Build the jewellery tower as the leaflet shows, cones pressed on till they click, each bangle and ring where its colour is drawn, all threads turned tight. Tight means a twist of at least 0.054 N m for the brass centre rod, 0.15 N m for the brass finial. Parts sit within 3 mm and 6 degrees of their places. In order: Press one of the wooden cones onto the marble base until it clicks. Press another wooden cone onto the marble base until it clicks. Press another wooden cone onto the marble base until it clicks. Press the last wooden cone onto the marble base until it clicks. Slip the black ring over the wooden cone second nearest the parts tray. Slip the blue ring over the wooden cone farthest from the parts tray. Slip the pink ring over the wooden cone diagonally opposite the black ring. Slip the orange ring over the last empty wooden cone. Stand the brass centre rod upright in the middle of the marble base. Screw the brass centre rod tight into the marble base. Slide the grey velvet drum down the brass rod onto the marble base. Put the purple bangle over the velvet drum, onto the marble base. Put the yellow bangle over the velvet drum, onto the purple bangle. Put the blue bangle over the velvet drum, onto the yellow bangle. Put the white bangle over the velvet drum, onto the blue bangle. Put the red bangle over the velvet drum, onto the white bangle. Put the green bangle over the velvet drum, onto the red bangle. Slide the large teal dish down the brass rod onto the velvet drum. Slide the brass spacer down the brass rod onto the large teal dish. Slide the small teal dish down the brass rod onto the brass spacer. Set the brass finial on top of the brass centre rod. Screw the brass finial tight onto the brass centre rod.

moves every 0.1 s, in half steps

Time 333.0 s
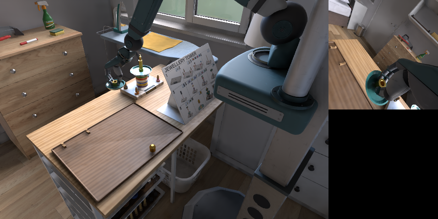C538 R446624466500600500410500544017t515531623i524563625m506564625e519501434

R533450603500518500500
R534454604500518500500
R534456604500518500500
R535460606500518500500
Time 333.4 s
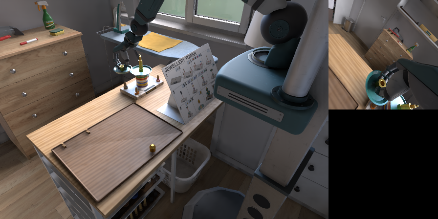C538 R452615487500600500417500556017t515531623i524563625m506564625e526496441

R535464606500518500500
R536466608500518500500t500515496i498492497
R536470608500518500500
R537476609500518500500
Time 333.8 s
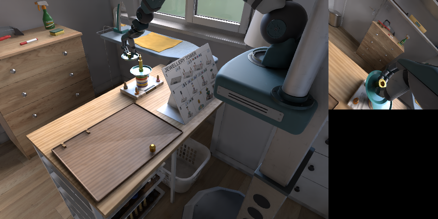C538 R459609509500600500425500566017t515531624i523562625m506563625e532496449

R537484609500518500500
R538494611500516500500
R533508600502514499500
R528524580503510501500
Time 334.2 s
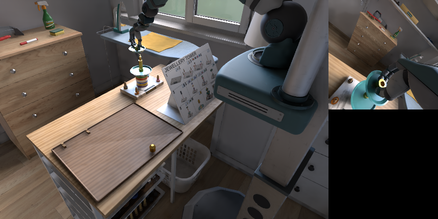C538 R465609530501600499433501574017t514530624i523562625m506563625e535502458

R518530550501508502500
R511526524
R505516508
hold
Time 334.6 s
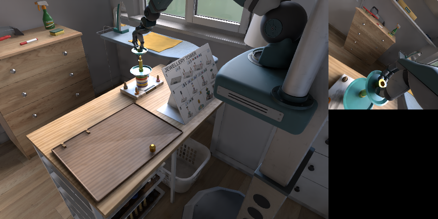C538 R467613535500600500435500576017t514530624i523562625m506563625e535508462

hold
R500500500
R500500500
R500506500502498499500
R501520497501496497500
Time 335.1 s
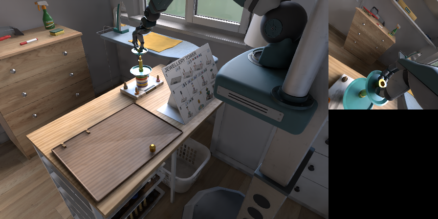C538 R467614535500600500434500576017t514530624i523562625m506563625e535509462

R501528497501496497500
R499530498
R500526500
R500528500
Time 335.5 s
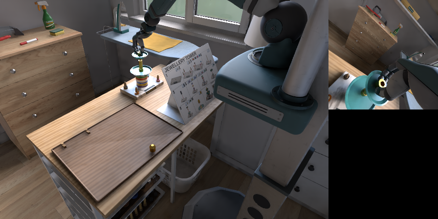C538 R467620535502600500433501574017t514530624i523562625m506563625e534513463

R500526500
R500526500
R502520499
R502510499
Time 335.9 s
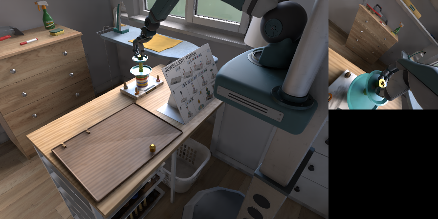C538 R467625535502600500433501574017t514530624i523562625m506563625e533516464

hold
hold
R500500500
Rt500512497i500495499m500494498
Rt500504499i500498499m500498499
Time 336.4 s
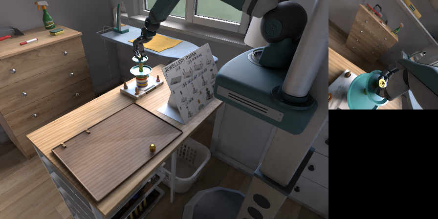C538 R467626535501600501433501574017t514530624i524562625m506564625e533517464

Rt500499500i500501500m500501500
Rt500497500i499503500m500503500
Rt500495500i499505500m500505500
Rt501494500i500506500m500506500
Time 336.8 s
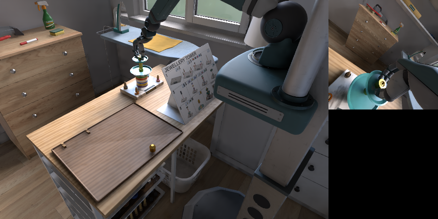C538 R467626535501600501433501574026t514526624i523566625m506568625e533517464

Rt501496500m500504500
hold
R500498500m501500500
R500484500
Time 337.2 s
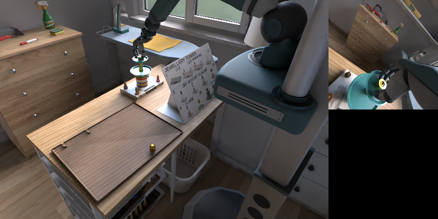C538 R467625535501600501433501574032t515523624i523570625m506571625e533517464

R499466498
R501454490500498500500
R503454479
R506464465500496500500
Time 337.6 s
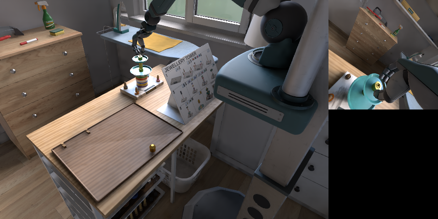C538 R468617532501600501432500574032t515523624i523570625m507570625e534510462

R509476454500494500500
R510486449501494497500
R509490447499494498500
R509496440499492498500
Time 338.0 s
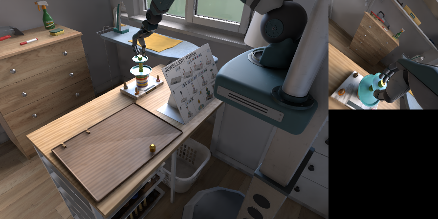C538 R470614521502600501429500571032t515523624i523570625m507570625e535501457

R511500431502492499500
R514506415502488499500
R516508399502486499500
R516514392501486497500
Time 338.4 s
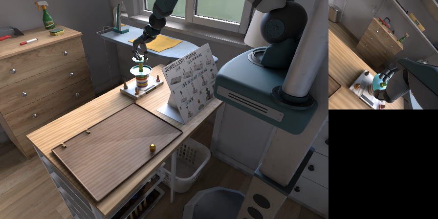C538 R473615503502600503423499564032t515523624i523570625m507570625e536493450

R517518389501484497500
R517522389501484497500
R517524389501482497500
R515526390502482499500
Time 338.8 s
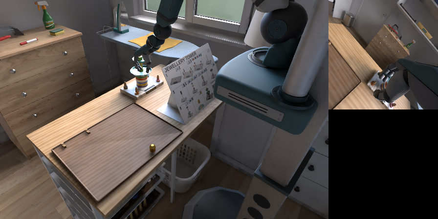C538 R477619481503600505416500554032t515523624i523570625m507570625e534488443

R515528390502482499500
R515530390499480498500
R515534390501478497500
R516536392502478499500
